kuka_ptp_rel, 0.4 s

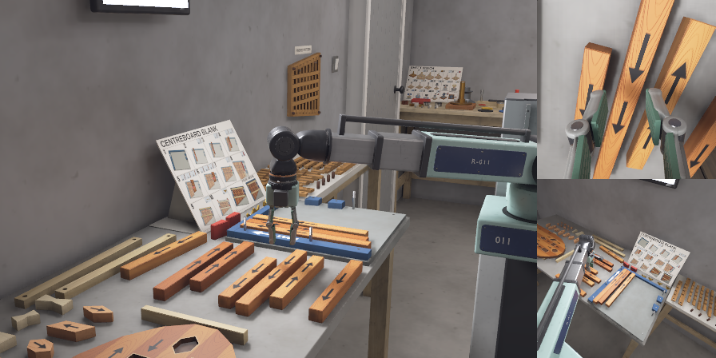R joints 60 95 89 84 0 -96 103, 366 -545 955, -1 0 -100, -29 96 0, 36. Torso joints 634. Base. Camera 1554 -31 1440, -88 -41 -26, -42 91 0

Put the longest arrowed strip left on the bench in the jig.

PTP_REL {A1 -3.26, A2 -2.47, A3 7.8, A4 7.9, A5 0.22, A6 2.40, A7 14.38}
